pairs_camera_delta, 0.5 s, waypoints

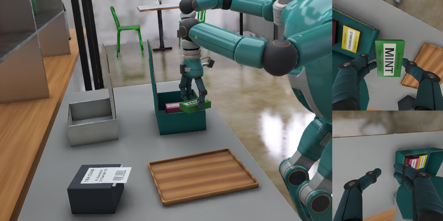R 95 -209 1600, 2 100 8, 10 8 -99, 27, tips 0 -23 146, 12 21 147, -12 21 147. L 91 -30 1237, 7 93 36, 46 29 -84, 52, tips 0 39 145, 12 -31 146, -12 -30 146. Base. Camera 550, -8 -93 -35

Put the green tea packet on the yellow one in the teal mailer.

R: position x=+0 y=-1 z=+0 rotation rx=-0.4 ry=+0.0 rz=+0.3 grip=-1 thumb thumb_x=+0 thumb_y=+0 thumb_z=+0 index index_x=+0 index_y=+0 index_z=+0 middle middle_x=+0 middle_y=-1 middle_z=-1 | L: position x=-37 y=-31 z=+109 rotation rx=+1.6 ry=+16.5 rz=+6.3 grip=-14 thumb thumb_x=+0 thumb_y=-9 thumb_z=-1 index index_x=+0 index_y=+7 index_z=-1 middle middle_x=+0 middle_y=+6 middle_z=-1 | base forward=+0 left=+0 turn_left=+0.0
